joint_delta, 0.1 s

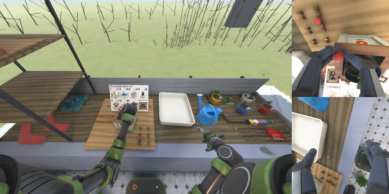R joints 46 -23 142 43 -76 119, 371 -390 255, 37 -18 -91, -91 -29 -31, 124, tips 0 -71 145, 12 70 147, -12 70 147. L joints -15 12 101 -36 -104 -100, 546 146 172, 7 -11 -99, 28 96 -9, 4, tips 0 11 142, 12 -7 144, -12 -13 146. Torso joints 840. Base. Head 0 46. Camera 113 -1 928, 70 0 -72, 0 -100 0

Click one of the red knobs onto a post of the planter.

R500500500500500500499t500500500i500500500m500500500 L500497492502509507496t500482491i500514494m500518492 B500500500
